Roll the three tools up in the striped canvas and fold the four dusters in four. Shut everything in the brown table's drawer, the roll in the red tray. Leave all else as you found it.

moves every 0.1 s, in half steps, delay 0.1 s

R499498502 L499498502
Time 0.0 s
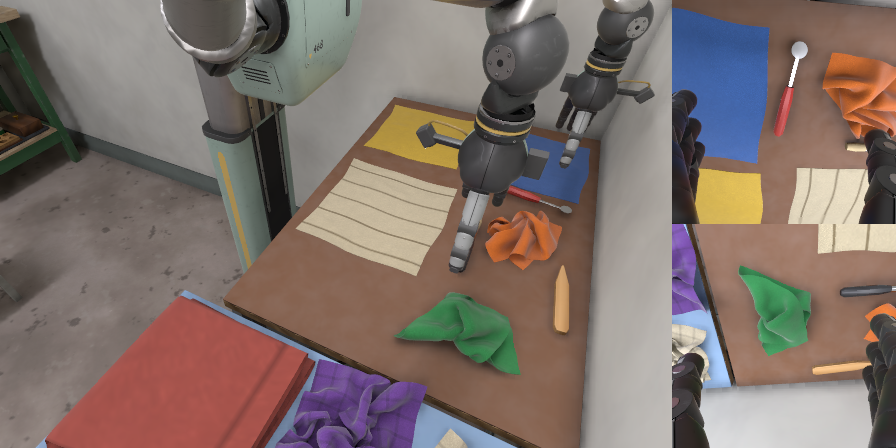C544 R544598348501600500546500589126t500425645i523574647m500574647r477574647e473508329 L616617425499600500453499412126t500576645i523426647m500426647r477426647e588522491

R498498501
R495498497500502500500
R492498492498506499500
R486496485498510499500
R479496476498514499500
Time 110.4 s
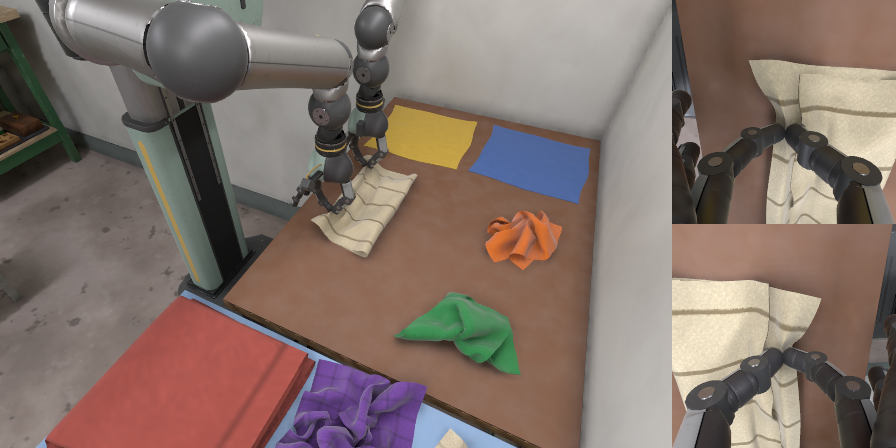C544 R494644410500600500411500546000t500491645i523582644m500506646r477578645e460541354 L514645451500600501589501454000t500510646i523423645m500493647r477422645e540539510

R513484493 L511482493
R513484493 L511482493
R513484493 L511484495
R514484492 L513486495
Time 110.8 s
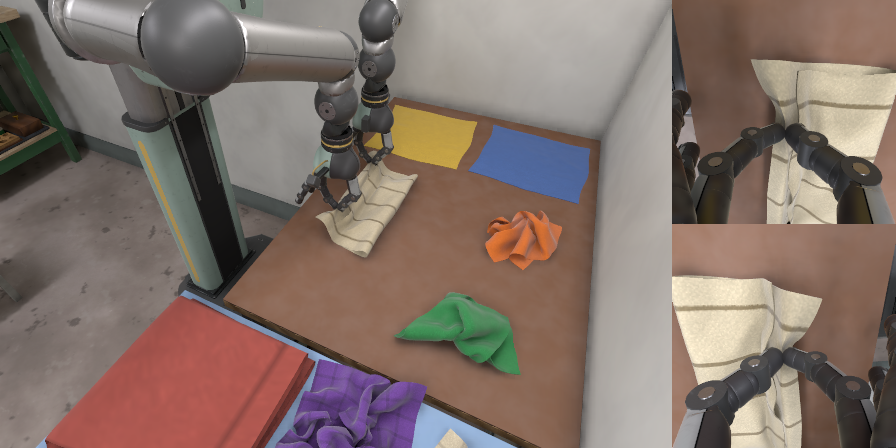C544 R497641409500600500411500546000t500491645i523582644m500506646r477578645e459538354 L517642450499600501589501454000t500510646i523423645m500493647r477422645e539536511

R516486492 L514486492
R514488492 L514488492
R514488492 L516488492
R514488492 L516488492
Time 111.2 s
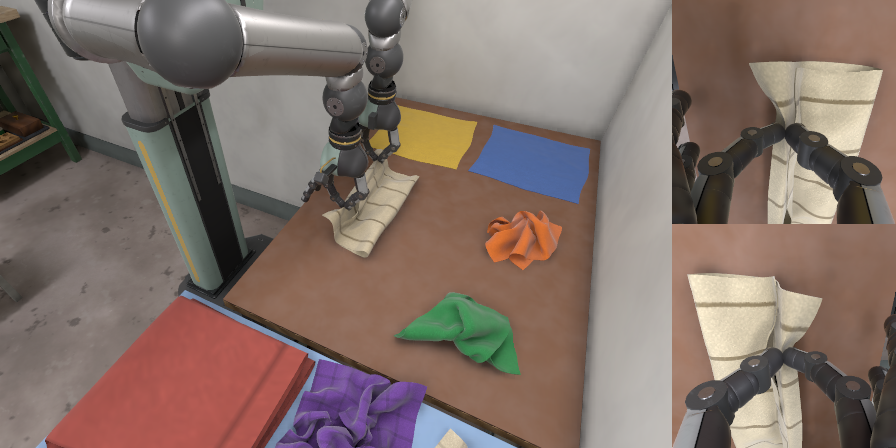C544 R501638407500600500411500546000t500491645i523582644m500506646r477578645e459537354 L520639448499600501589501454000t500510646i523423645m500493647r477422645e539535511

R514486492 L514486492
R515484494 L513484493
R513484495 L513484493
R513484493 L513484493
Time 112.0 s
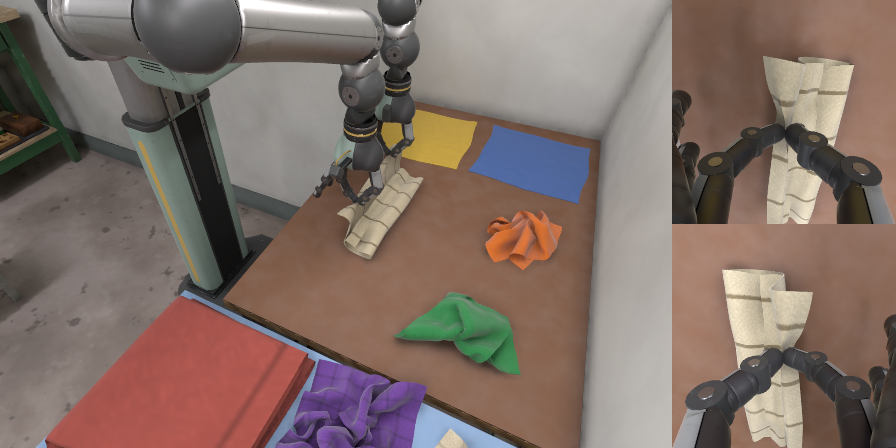C544 R507632403500600500411500546000t500491645i523582644m500506646r477578645e459533355 L527633444500600501589501454000t500510646i523423645m500493647r477422645e538531511

R502492499 L502492499
hold
L498498501
hold
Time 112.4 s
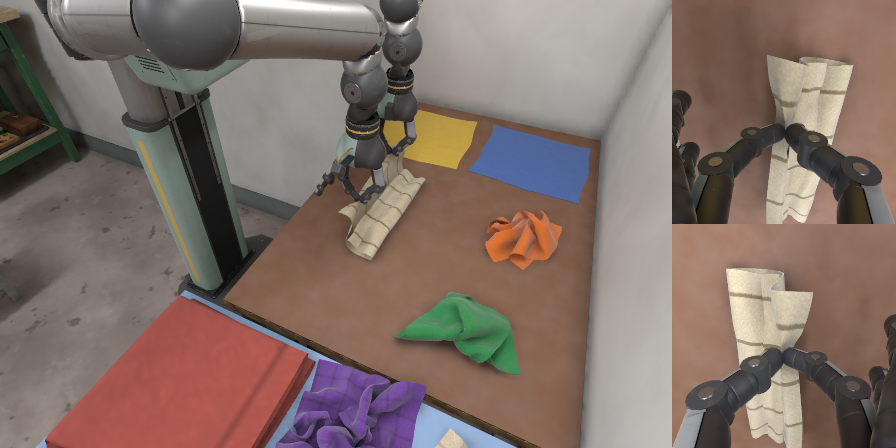C544 R508631403500600500411500546000t500491645i523582644m500506646r477578645e459532355 L528632444499600501589501454000t500510646i523423645m500493647r477422645e538531511

hold
hold
hold
hold
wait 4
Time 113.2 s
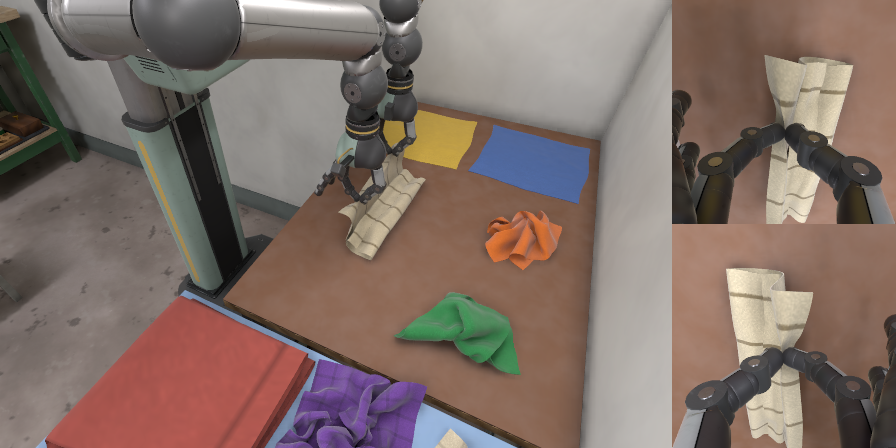C544 R508631403500600500411500546000t500491645i523582644m500506646r477578645e459532355 L528632444500600501589501454000t500510646i523423645m500493647r477422645e538531511

hold
hold
hold
hold
hold
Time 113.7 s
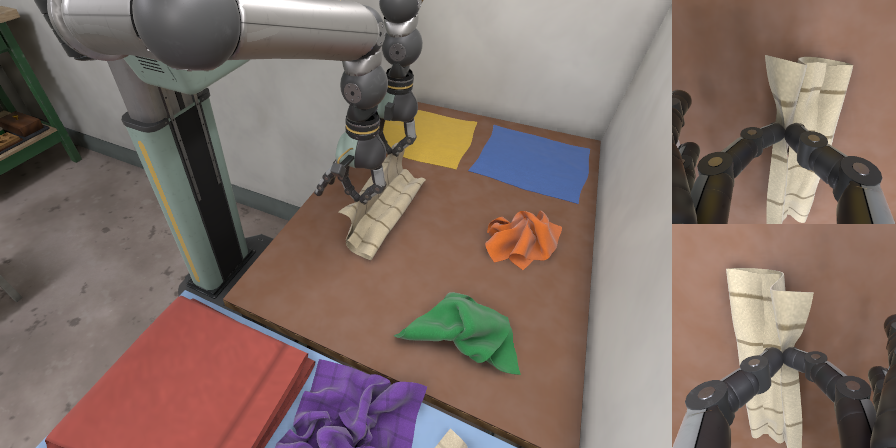C544 R508631403500600500411500546000t500491645i523582644m500506646r477578645e459533355 L528632444500600501589501454000t500510646i523423645m500493647r477422645e538531511

hold
R493502504 L493502504e499498498
R487504505 L487504507e500500500
R482508509 L482508509e499502498
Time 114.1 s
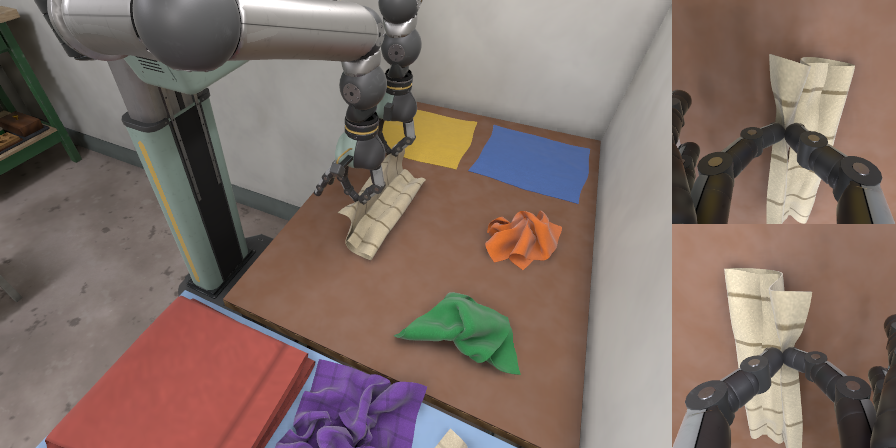C544 R507631403500600500411500546000t500491645i523582644m500506646r477578645e459533355 L527632445500600501589501454000t500510646i523423645m500493647r477422645e538530511

R478510512e502502501 L478510512e501506502
R476512512 L476512512
R478512512 L476514512
R478516512 L478516512
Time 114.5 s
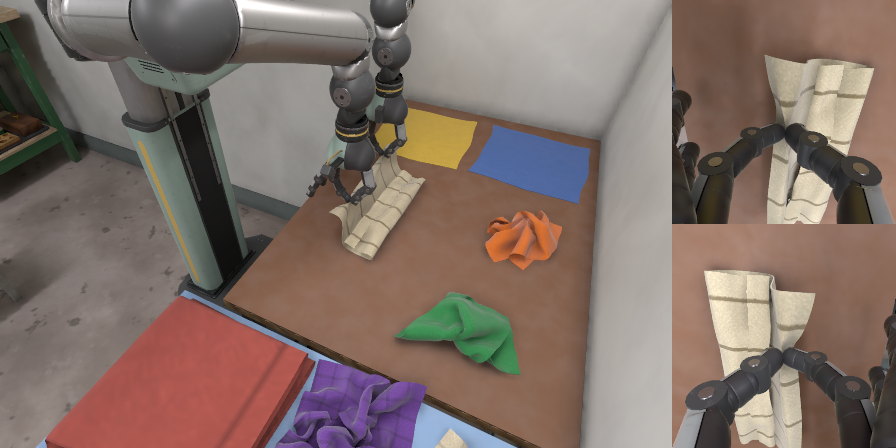C544 R503634406500600500411500546000t500491645i523582644m500506646r477578645e459533355 L523635447500600501589501454000t500510646i523423645m500493647r477422645e538531511

R478518512 L480516511
R480518509 L480518511
R480518509 L480518509
R480518511 L482518509
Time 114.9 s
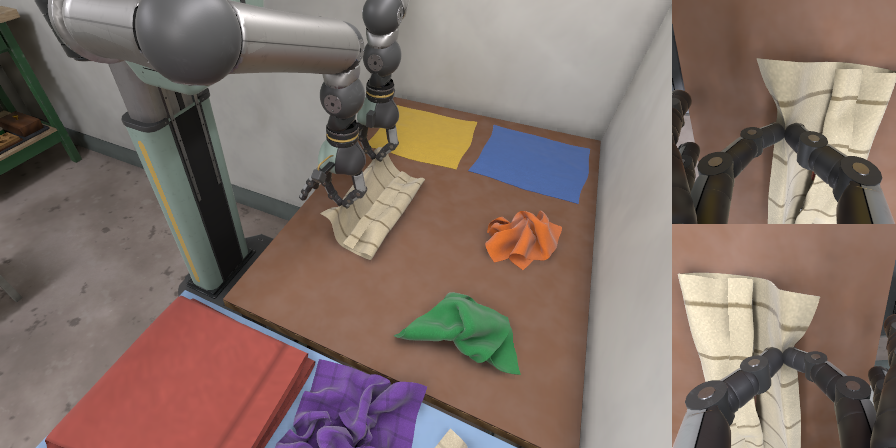C544 R499638408500600500411500546000t500491645i523582644m500506646r477578645e459536354 L519639449500600501589501454000t500510646i523423645m500493647r477422645e539534511

R482520511 L482520509
R484520508 L482522511
R484520508 L484520510
R486516508 L487516507
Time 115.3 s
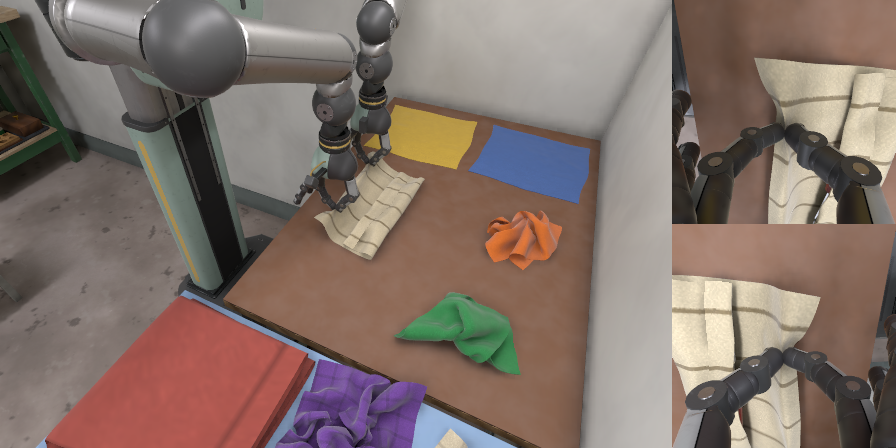C544 R495643410500600500411500546000t500491645i523582644m500506646r477578645e459539354 L515644451499600501589501454000t500510646i523423645m500493647r477422645e539537511

R491512504 L491512504
R494506502
L496500501
hold
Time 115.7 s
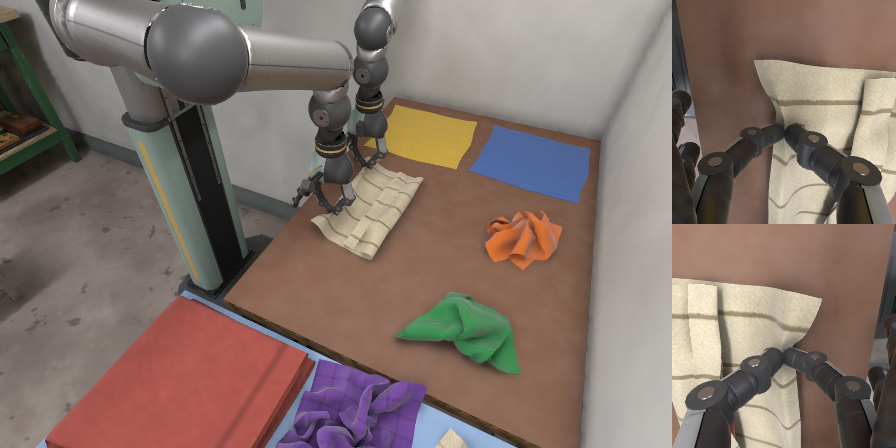C544 R494645410500600500411500546000t500491645i523582644m500506646r477578645e460541354 L514646452499600501589501454000t500510646i523423645m500493647r477422645e540539510

hold
hold
hold
hold
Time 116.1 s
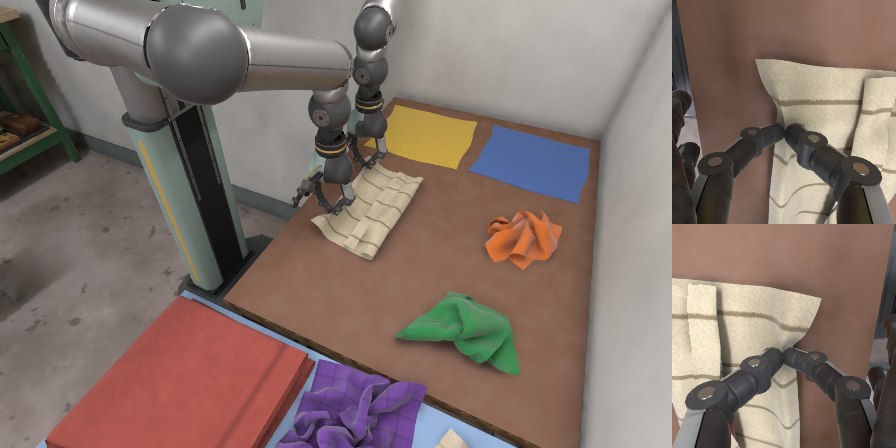C544 R494645410500600500411500546000t500491645i523582644m500506646r477578645e460541354 L513646452499600501589501454000t500510646i523423645m500493647r477422645e540539510

hold
hold
hold
hold
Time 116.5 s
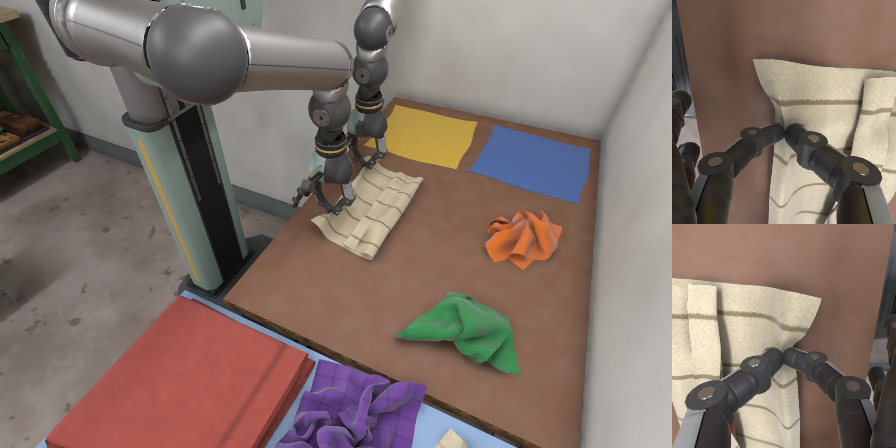C544 R494645410500600500411500546000t500491645i523582644m500506646r477578645e460541354 L513646452499600501589501454000t500510646i523423645m500493647r477422645e540539510

hold
hold
hold
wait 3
R502494499 L502494499
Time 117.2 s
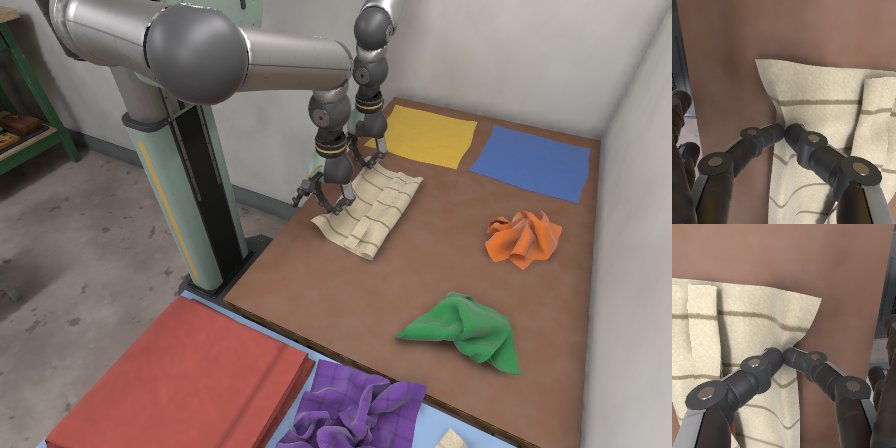C544 R494645410500600500411500546000t500491645i523582644m500506646r477578645e460541354 L514646452500600501589501454000t500510646i523423645m500493647r477422645e540539510

R506488498 L505490497
R507482496 L509484496
R509480494 L511478495
R513480493 L513478493
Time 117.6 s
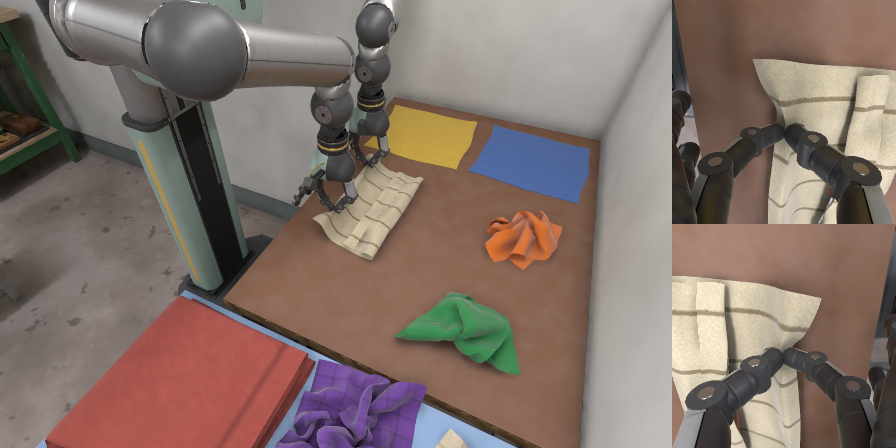C544 R495643410500600500411500546000t500491645i523582644m500506646r477578645e460540354 L515644451499600501589501454000t500510646i523423645m500493647r477422645e539538511

R514478492 L513480493
R514478492 L513480493
R514480492 L514478492
R514482492 L514480492
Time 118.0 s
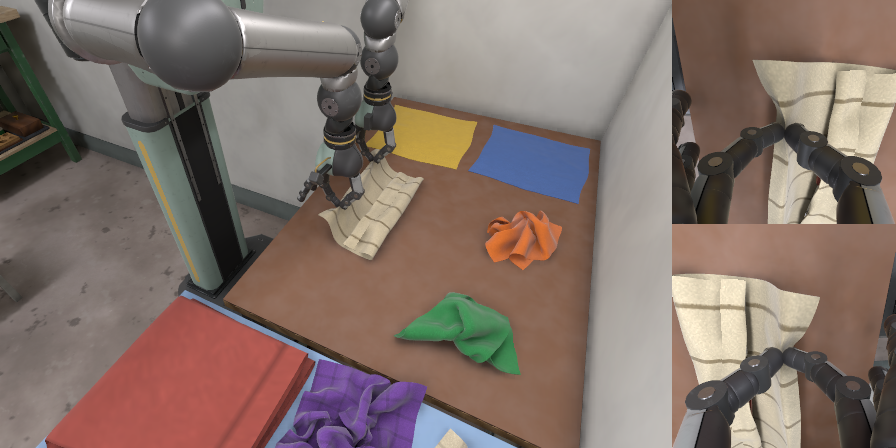C544 R499639408500600500411500546000t500491645i523582644m500506646r477578645e459537354 L518640449500600501589501454000t500510646i523423645m500493647r477422645e539535511

R514480492 L514480492
R514480492 L514480492
R516482492e504484507 L516480492e495482497
R516482492 L516482492
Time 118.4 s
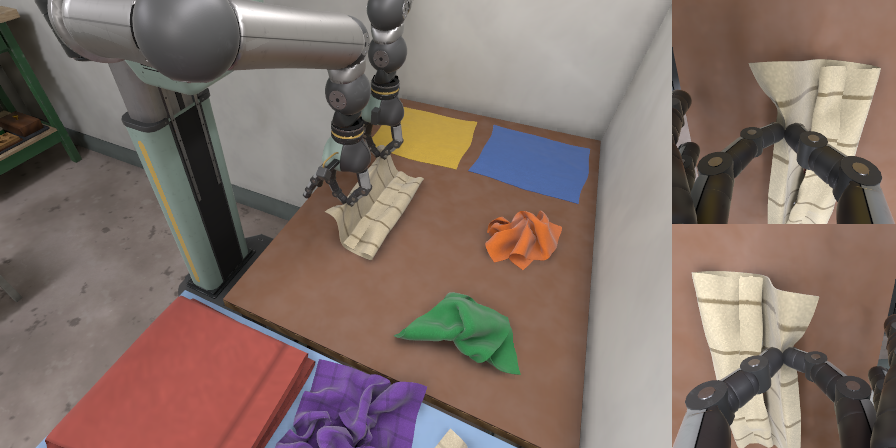C544 R502635406500600500411500546000t500491645i523582644m500506646r477578645e459535354 L522636447499600500589501454000t500509646i523423645m500493647r477422645e539533511

R516482492 L516484492
R516482492 L516482492
R516484492e505480511 L516482492
R516484490e506474515 L516484492
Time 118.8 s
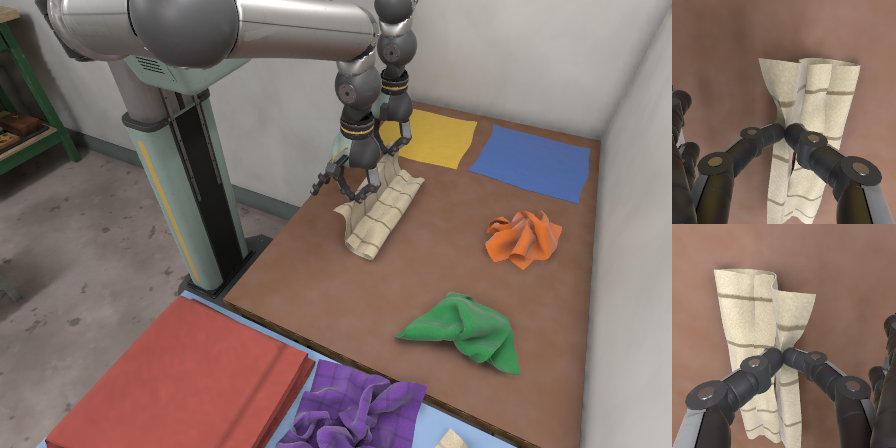C544 R506631404500600500411500546000t500491645i523582644m500506646r477578645e459532355 L526632445499600501589501454000t500509646i523423645m500493648r477422645e538530511

R516482490e505480513 L516484492
R513486493e504488509 L513486493
R509490496 L509488496
hold
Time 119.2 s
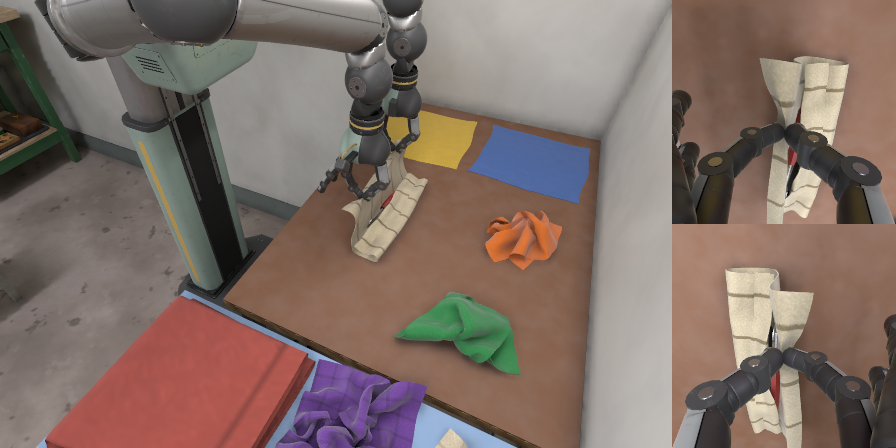C544 R510628402500600500411500546000t500491645i523582644m500506646r477578645e459527357 L530629443499600501589501454000t500509646i523423645m500493648r477422645e537528510

R500496500 L500498500
hold
hold
hold
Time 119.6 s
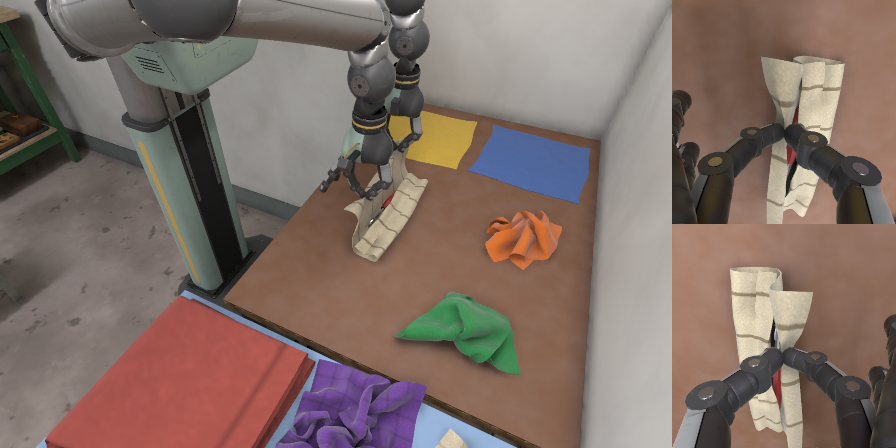C544 R511627402500600500411500546000t500491645i523582644m500506646r477578645e459526358 L531629443500600501589501454000t500509646i523423645m500493648r477422645e537528510

hold
hold
hold
hold
hold
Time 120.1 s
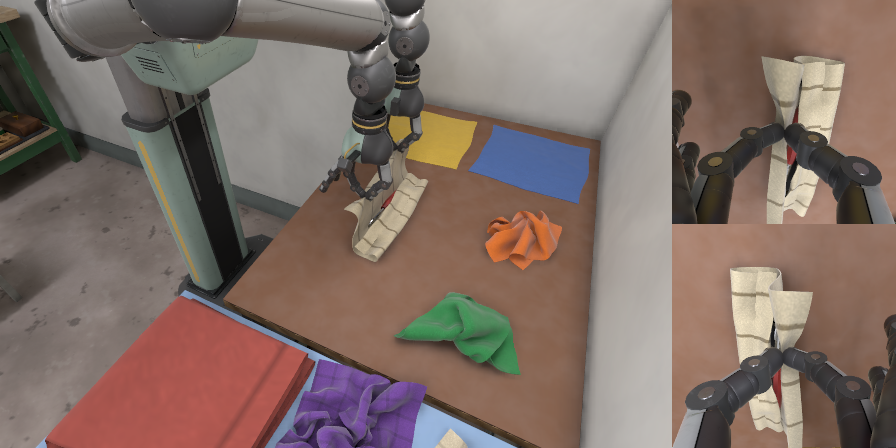C544 R511627402500600500411500546000t500491645i523582644m500506646r477578645e459526358 L530629443500600501589501454000t500509646i523423645m500493648r477422645e537528510

hold
hold
hold
hold
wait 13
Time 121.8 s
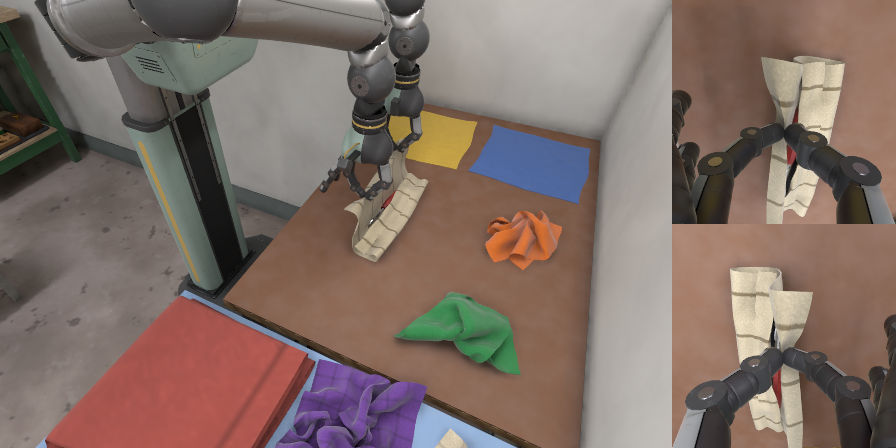C544 R511627402500600500411500546000t500491645i523582644m500506646r477578645e459526358 L530629443500600501589501454000t500509645i523423645m500493648r477422645e537528510

hold
hold
hold
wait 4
R500496500 L500494500
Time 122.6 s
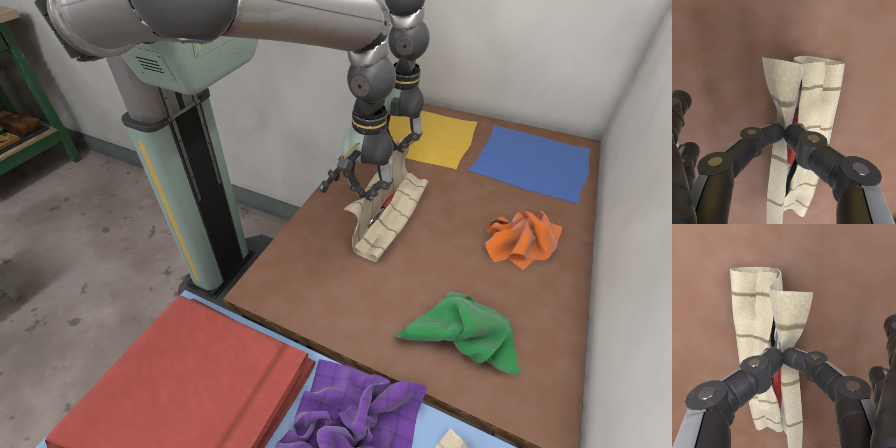C544 R511627402500600500411500546000t500491645i523582644m500506646r477578645e459526358 L530629443500600501589501454000t500509645i523423645m500493648r477422645e537528510

R503492497 L504492499
R507488496 L505488497
R507486496 L507486496
R509484496 L509484496
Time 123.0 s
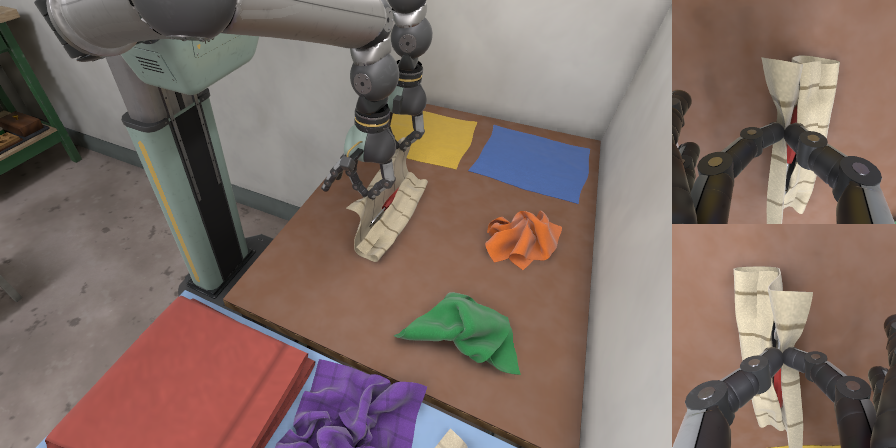C544 R512626401500600500411500546000t500491645i523582644m500506646r477578645e459526358 L532627442499600500589501454000t500509645i523423645m500493648r477422645e537527510

R509484496 L509484496
R509484494 L509484496
R509486494 L509484496
R509486496 L509484494
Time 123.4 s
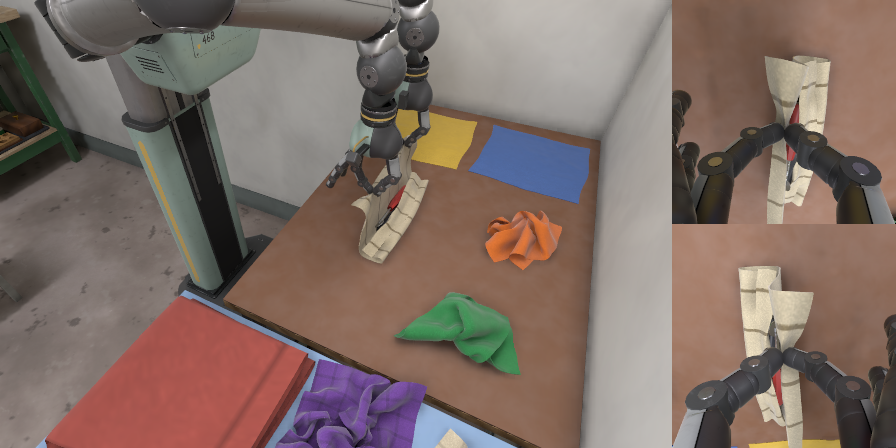C544 R515623399500600500411500546000t500491645i523582644m500506646r477578645e459524358 L534624441499600501589501454000t500509645i523423645m500493648r477422645e537526510

R509486496 L509486494
R507488496 L507488496e496490493
R503490497 L504492499e494486493
L502494499
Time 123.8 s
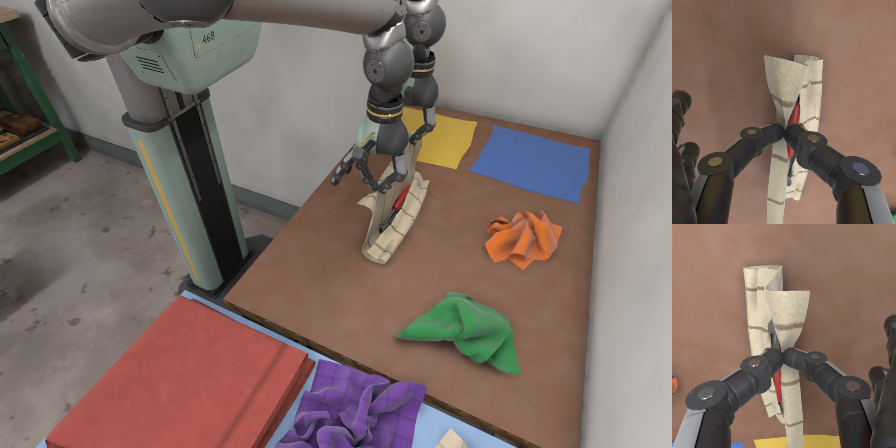C544 R517620398500600500411500546000t500491645i523582644m500506646r477578645e459523359 L536621440499600501588501453000t500509645i523423645m500493648r477422645e536524509

hold
hold
hold
hold
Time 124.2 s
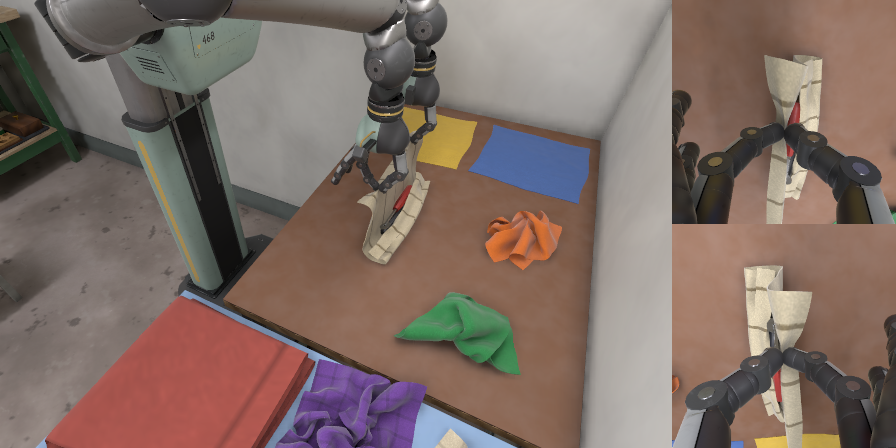C544 R517620398500600500411500546000t500491645i523582644m500506646r477578645e459523359 L537621439500600501589501453000t500509645i523423645m500493648r477422645e535522508

hold
hold
hold
hold
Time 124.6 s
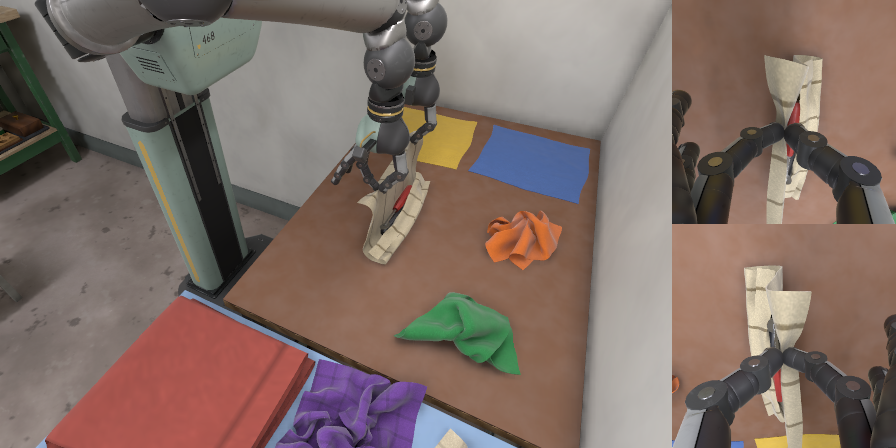C544 R517620398500600500411500546000t500491645i523582644m500506646r477578645e459523359 L537621439500600501589501453000t500509645i523423645m500493648r477422645e535522508

hold
hold
hold
hold
hold
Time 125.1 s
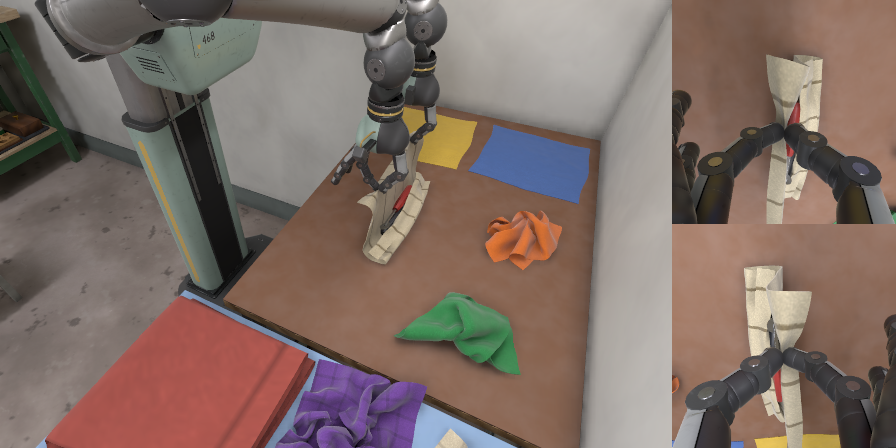C544 R517620398500600500411500546000t500491645i523582644m500506646r477578645e459523359 L537621439500600501589501453000t500509645i523423645m500493648r477422645e535522508

hold
hold
hold
hold
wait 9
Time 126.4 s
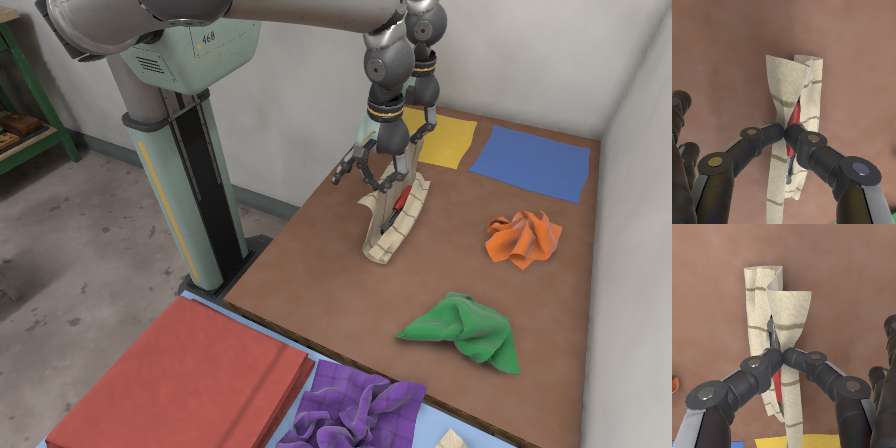C544 R517620398500600500411500546000t500491645i523582644m500506646r477578645e459523359 L537621439500600501589501453000t500509645i523423645m500493648r477422645e535522508

hold
hold
hold
hold
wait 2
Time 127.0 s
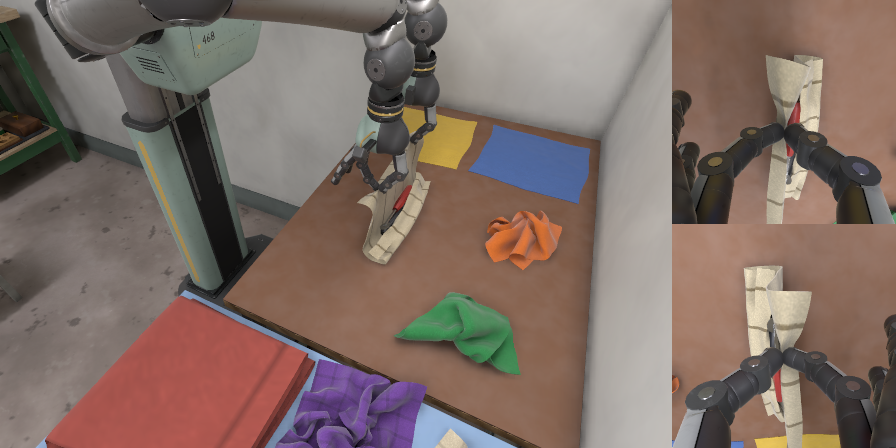C544 R517620398500600500411500546000t500491645i523582644m500506646r477578645e459523359 L537621439500600501589501453000t500509645i523423645m500493648r477422645e535522508

Lm500526485
hold
hold
hold
hold
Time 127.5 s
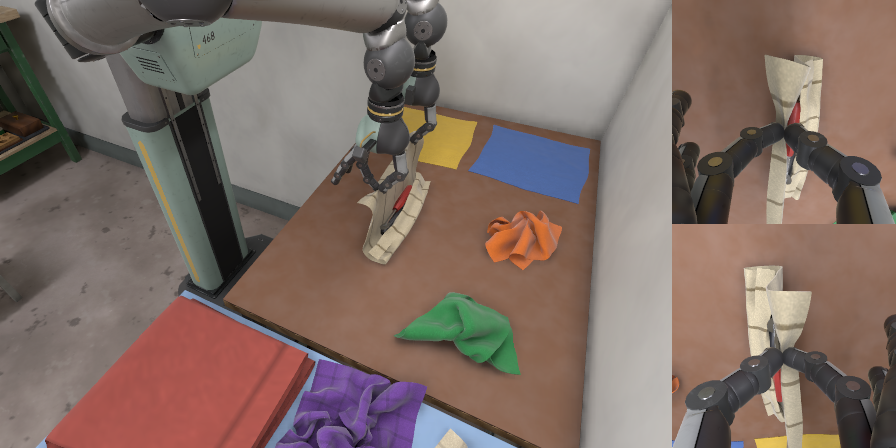C544 R517620398500600500411500546000t500491645i523582644m500506646r477578645e459523359 L537621439500600501589501453000t500509645i523423645m500493648r477422645e535522508

hold
hold
hold
hold
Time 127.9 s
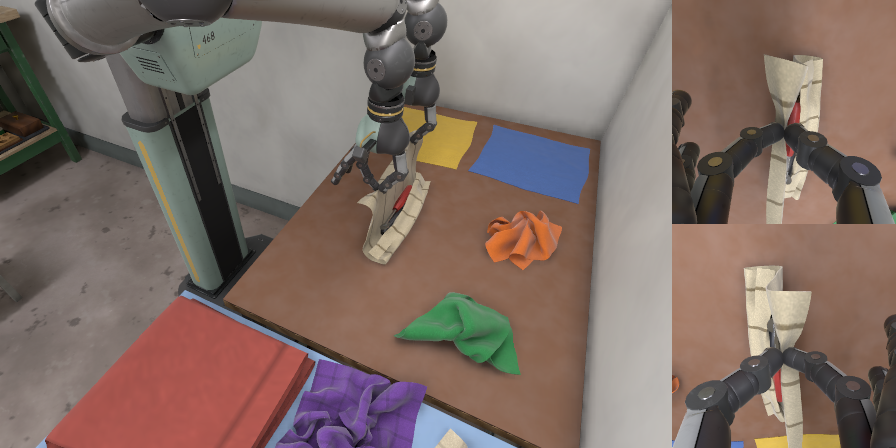C544 R517620398500600500411500546000t500491645i523582644m500506646r477578645e459523359 L537621439500600501589501453000t500509645i523423645m500493648r477422645e535522508

hold
hold
hold
hold
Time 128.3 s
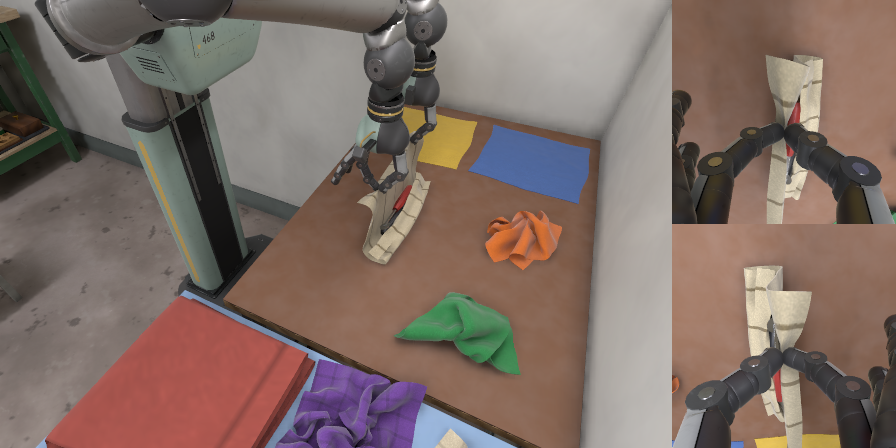C544 R517620398500600500411500546000t500491645i523582644m500506646r477578645e459523359 L537621439500600501589501453000t500509645i523423645m500493648r477422645e535522508

hold
hold
hold
hold
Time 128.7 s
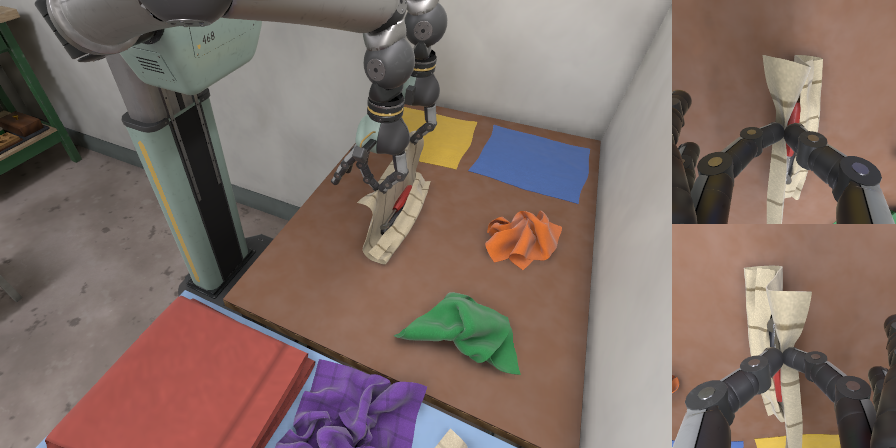C544 R517620398500600500411500546000t500491645i523582644m500506646r477578645e459523359 L537621439500600501589501453000t500509645i523423645m500493648r477422645e535522508

hold
hold
hold
hold
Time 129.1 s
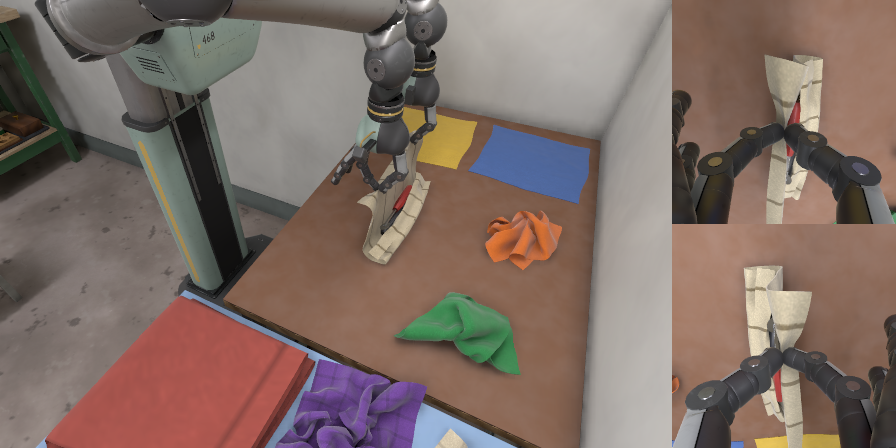C544 R517620398500600500411500546000t500491645i523582644m500506646r477578645e459523359 L537621439500600501589501453000t500509645i523423645m500493648r477422645e535522508

hold
hold
hold
hold
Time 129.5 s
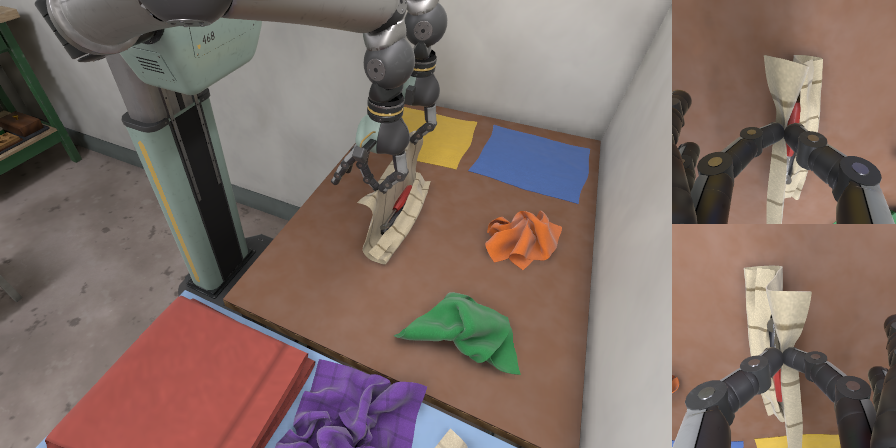C544 R517620398500600500411500546000t500491645i523582644m500506646r477578645e459523359 L537621439500600501589501453000t500509645i523423645m500493648r477422645e535522508

hold
hold
hold
hold
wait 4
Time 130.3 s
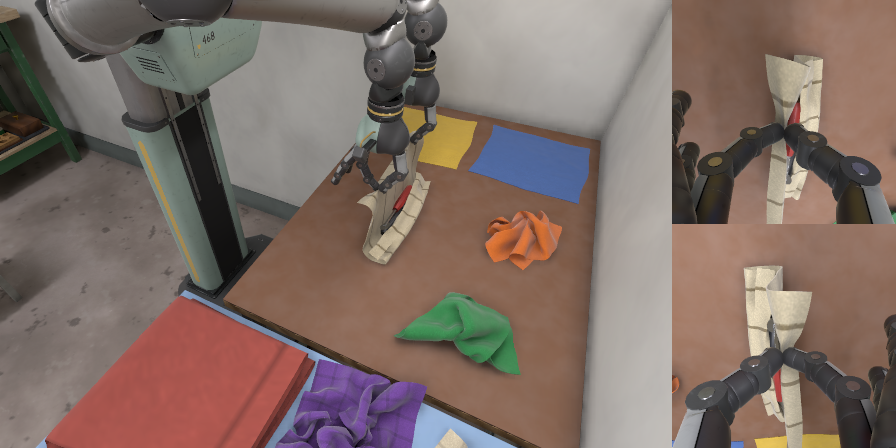C544 R517620398500600500411500546000t500491645i523582644m500506646r477578645e459523359 L537621439500600501589501453000t500509645i523423645m500493648r477422645e535522508

R493500504 L493500504
R486502508 L486502508
R478506512 L476506512
R473508515 L471508516
R471510516 L471510516
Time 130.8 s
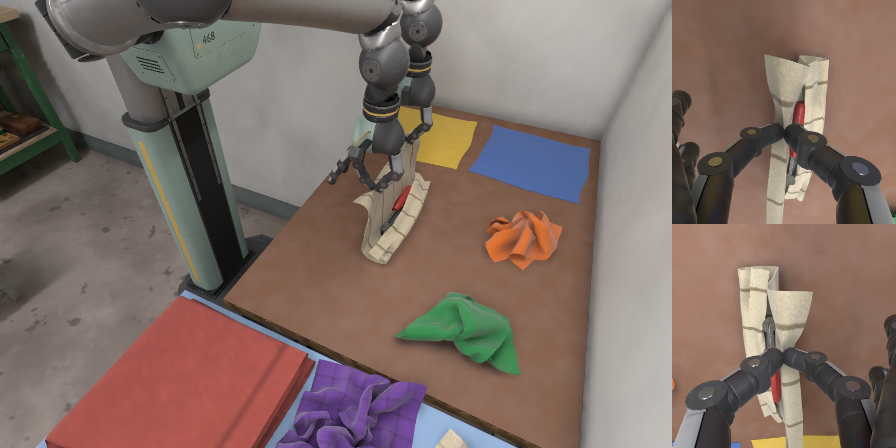C544 R514621400500600500411500546000t500491645i523582644m500506646r477578645e459523359 L534622441500600501589501453000t500509645i523423645m500493648r477422645e536523509

R471512516 L471512516
R471514516 L473514515
R472514513 L474516513
R472516513 L474518513
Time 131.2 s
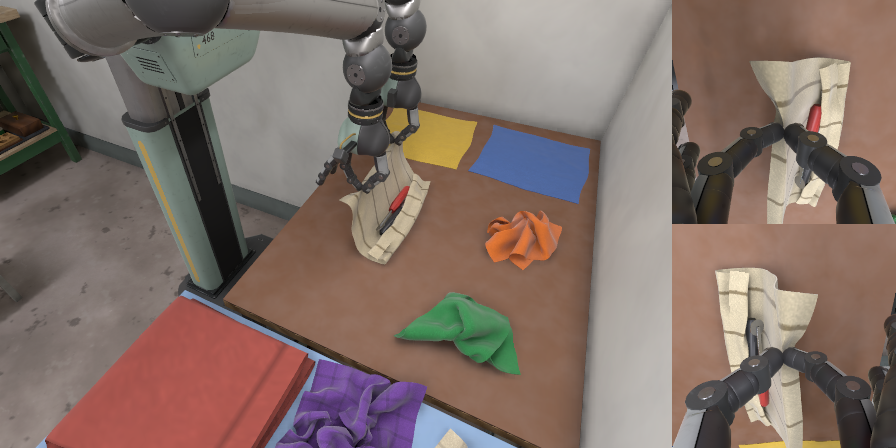C544 R508624403500600500411500546000t500491645i523582644m500506646r477578645e458525357 L528625444500600501589500453000t500509645i523423645m500493648r477422645e537524511

R475518515 L475518515
R477520514 L475518515
R476522512 L474520513
R476522510e505508503 L476522512
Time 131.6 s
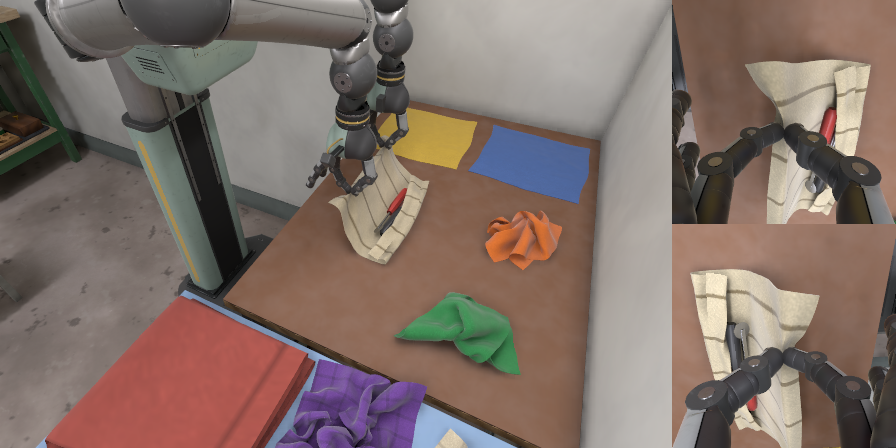C544 R503628406500600500411500546000t500491645i523582644m500506646r477578645e458527356 L523629447500600500589501454000t500509645i523423645m500493648r477422645e537527512

R476522510 L478524512
R478522512 L480524511
R480524511 L480524511e503512497
R480524511 L480524509e502512493
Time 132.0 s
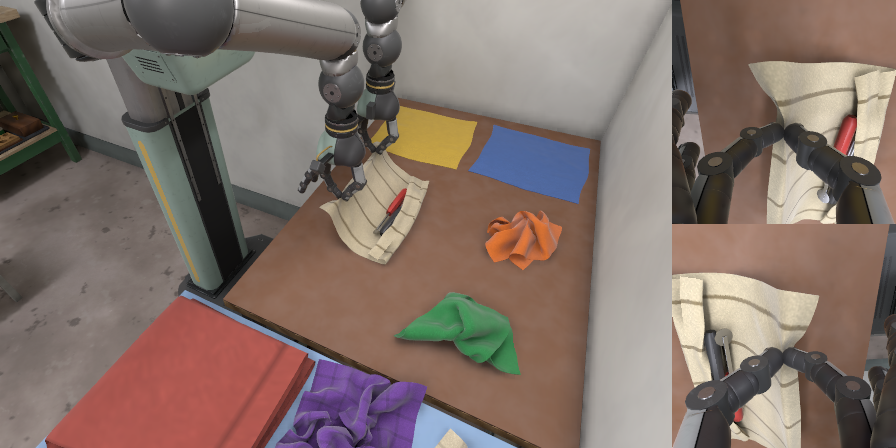C544 R498633408500600500411500546000t500491645i523582644m500506646r477578645e458530356 L518634449500600501589501454000t500509645i523423645m500493648r477422645e538530512

R480526509 L480526509e502516493
R482526509 L482526511e503518495
R484528508 L484526508
R486528508 L486528508
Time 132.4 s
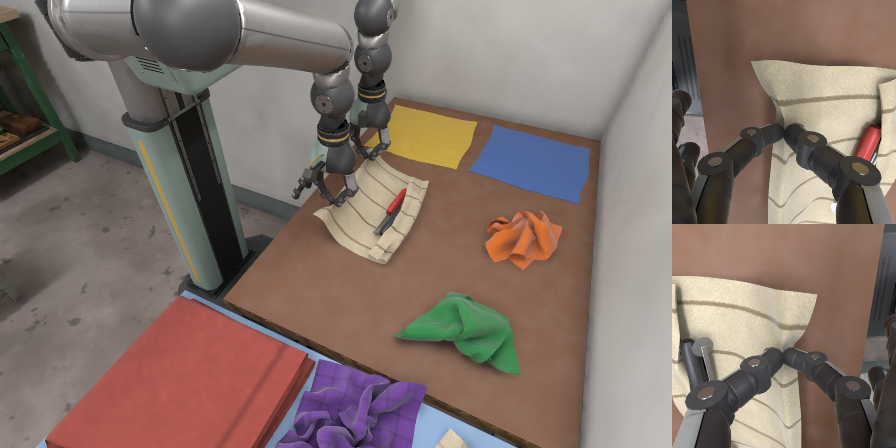C544 R495639410500600500411500546000t500491645i523582644m500506646r477578645e459533356 L514640451500600501589501454000t500509645i523423645m500493648r477422645e539533511

R486528508 L486530508
R486528508 L486530508
R487528505 L487528507
R489524505 L491522504
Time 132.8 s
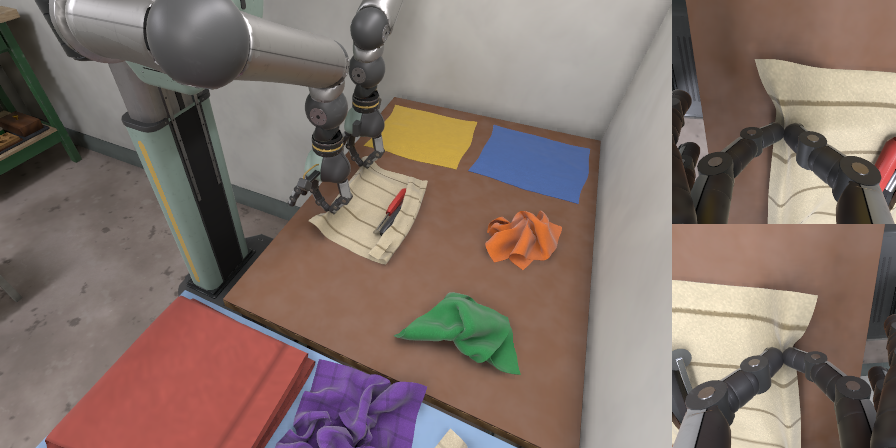C544 R492646411500600500411500546000t500491645i523582644m500506646r477578645e461538356 L512647453499600501589501454000t500509645i523423645m500493648r477422645e539538509

R493516504 L493516504
hold
hold
hold
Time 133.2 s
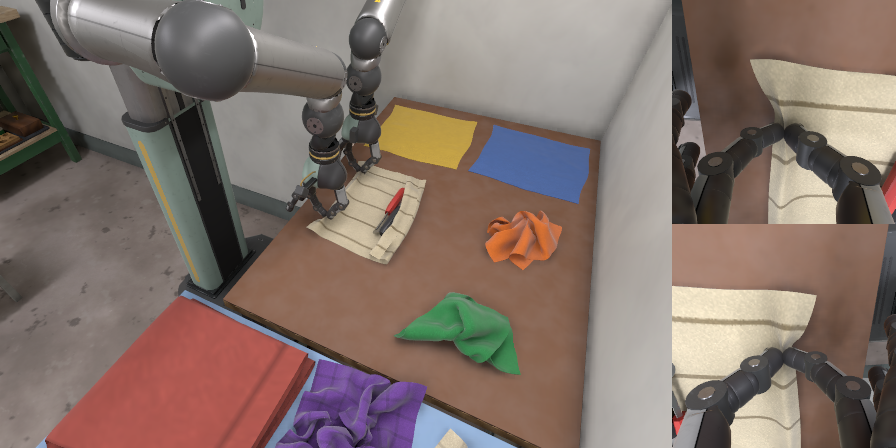C544 R491650412500600500411500546000t500491645i523582644m500506646r477578645e461541356 L510651453499600501589501454000t500509645i523423645m500493647r477422645e540541509

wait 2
R497496503t500513493i500502499m500480489r500503499 L496494501t500485493i500497499m500522488r500497499
R495492503t500503497i500510494m500494495r500512494 L497492503t500496496i500487493m500508494r500487493
Rt500493499i500516489m500508499r500518490 L497492503t500507499i500482490m500493498r500480488
R498494501t500490500m500512500r500518488 L496494501t500511499i500486492m500489499r500482488
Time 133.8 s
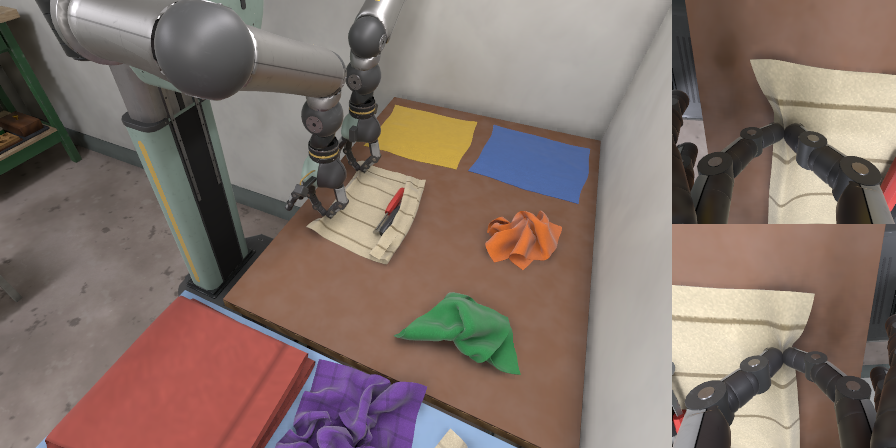C544 R490649412500600500411500546000t500490645i523585642m500506646r477581644e461540356 L510650453500600501589501454000t500509645i523419644m500493647r477419644e540540509

R502486499t500489501i500510493m500513502r500515489 L499488498t500512500i500487491m500488500r500487491
R504480501t500493501i500508494m500508502 L501480496t500508501i500492494m500492501r500492493
R511482501r500507494 L506482490t500503501m500497501r500495496
R516488500t500499500r500504497 L509488485i500496496
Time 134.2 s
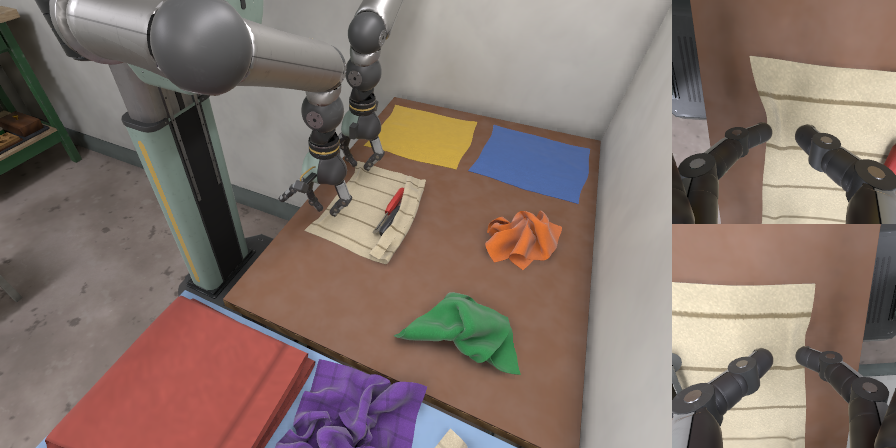C544 R491647412500600500411500546019t500481645i523600632m500518647r477599632e461539356 L510648453499600501589501454020t500519645i523401633m500482646r477400631e539539509

R520494499 L511492480
R522498498 L513496480i500496496m500501500
R522498498 L511500480i500497498
R523498500 L511500480
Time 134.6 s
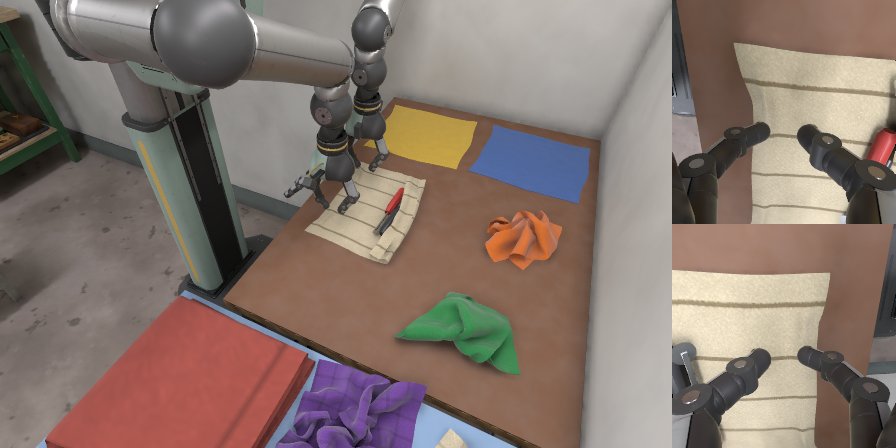C544 R495645412500600500411500546021t500480645i523602629m500519647r477602629e462538357 L513646449499600501589501454021t500520645i523401632m500481647r477397629e539538507

R521498501 L511498480i500496497
R520498499 L511498479i500498498e495496481
R522498498 L511498479
R522500498 L511498480
